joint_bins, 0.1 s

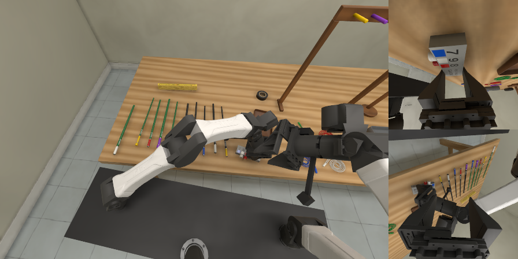R joints 7 -28 123 58 56 26, 247 -166 1030, 31 59 -74, 7 76 64, 75. L joints 55 64 47 44 65 -41, 353 -204 815, -13 -57 -81, 98 -21 -1, 40. Camera 22 13 1492, 52 10 -85, 18 -98 0

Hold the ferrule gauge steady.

128 128 128 128 128 128 255 128 128 128 128 128 128 100
